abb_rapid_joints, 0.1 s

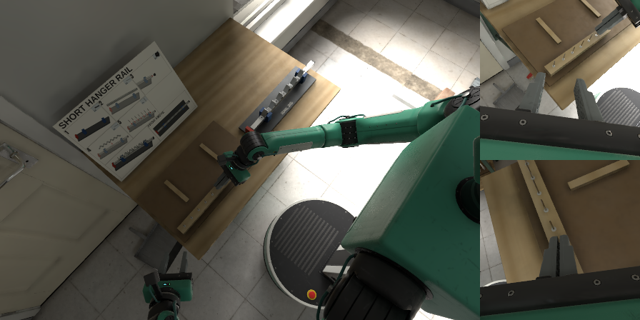R joints 28 4 -52 94 -140 66 -21, 515 171 58, 18 67 -72, 97 -25 0, 2. L joints -21 46 32 122 -93 77 -41, 439 424 198, 49 -54 -68, -74 -67 0, 40. Torso joints 724. Base. Camera 297 324 1006, 22 -27 -94, -77 -63 0
T_ROB_R: MoveAbsJ [27.6,3.9,-51.9,94.0,-140.3,65.7,-20.7], vmax, fine, tool0;
T_ROB_R: g_MoveTo 1.5;
T_ROB_L: MoveAbsJ [-21.1,46.3,32.3,122.3,-93.1,76.9,-40.5], vmax, fine, tool0;
T_ROB_L: g_MoveTo 40.0;
Set_torso [723.6];
Set_base [0.0,0.0,0.0];

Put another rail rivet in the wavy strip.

T_ROB_R: g_MoveTo 0.0;
